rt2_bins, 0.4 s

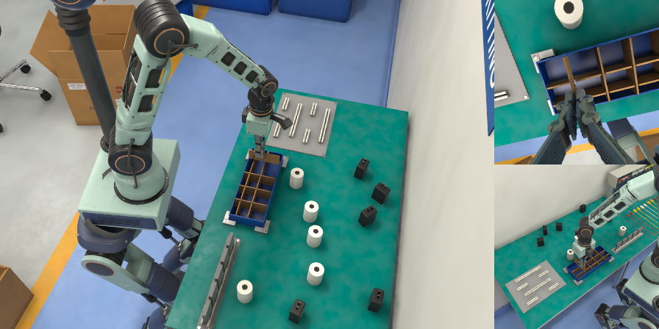R 342 187 895, 0 1 -100, -16 -99 -1, 2. Base. Camera 405 -733 2000, -7 61 -79, 99 11 0

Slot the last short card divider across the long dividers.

0 128 129 110 128 128 128 255 128 128 128
